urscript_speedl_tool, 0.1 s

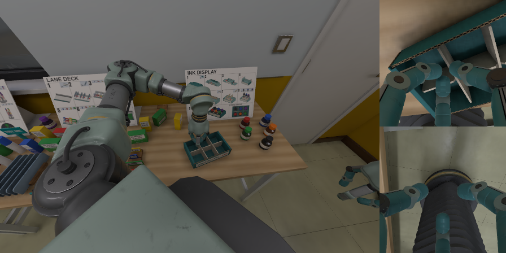R 485 419 112, 0 100 0, -23 0 -97, 40, tips 0 -28 147, 24 14 146, -24 14 147. L 37 502 364, -1 100 -6, 90 3 44, 9, tips 0 17 146, 8 -5 147, -9 -5 146. Base. Head 39 47. Camera 1408, 0 73 68, 100 0 0

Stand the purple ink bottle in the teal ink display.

speedl(in_tool([0.000, 0.000, 0.000, 0.00, 0.00, 0.00]), a=5) # right
rq_move(184) # right
set_thumb([0.000, 0.000, 0.000]) # right
set_index([0.000, 0.000, 0.000]) # right
set_middle([0.000, 0.000, 0.000]) # right
speedl(in_tool([-0.012, -0.002, -0.217, 0.00, 0.00, 0.00]), a=5) # left
rq_move(239) # left
set_thumb([0.000, 0.000, 0.000]) # left
set_index([0.000, 0.000, 0.000]) # left
set_middle([0.000, 0.000, 0.000]) # left
set_base([0.000, 0.000, 0.00])
set_head([0.00, 0.00])
